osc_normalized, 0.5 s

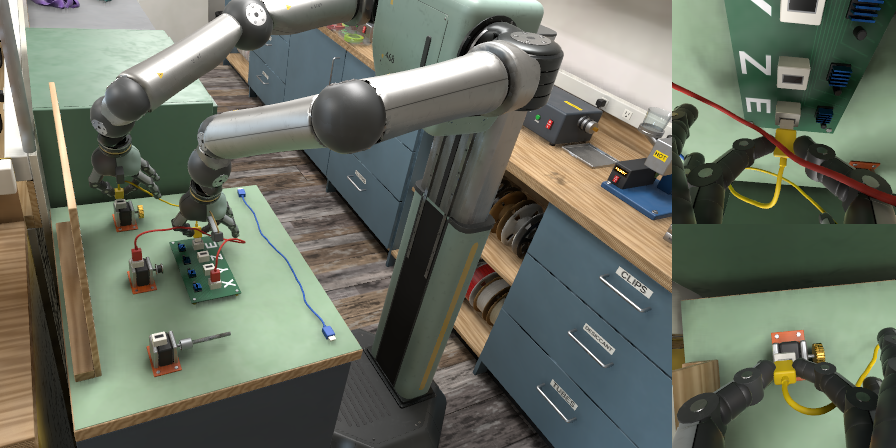R 670 -198 92, -3 -39 -92, -100 2 2, 12, tips 0 -16 144, 23 82 144, 0 14 146, -23 77 145. L 531 -64 54, -2 -41 -91, 100 0 -2, 12, tips 0 17 144, 23 -77 145, 0 -13 146, -23 -77 146. Base. Camera 769 858 755, -44 -70 -56, -89 44 15

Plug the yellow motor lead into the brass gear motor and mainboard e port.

[0.000, 0.000, 0.000, 0.000, 0.000, 0.000, 1.00, 0.000, 0.000, 0.000, 0.000, 0.000, 0.000, 0.000, 0.000, 0.000, 0.000, 0.000, 0.000, -0.001, 0.051, -0.021, 0.003, 0.027, 0.000, 1.00, 0.000, -0.056, -0.028, 0.000, 0.000, 0.000, 0.000, 0.069, -0.051, 0.000, 0.000, 0.000, 0.000, 0.000, 0.000]
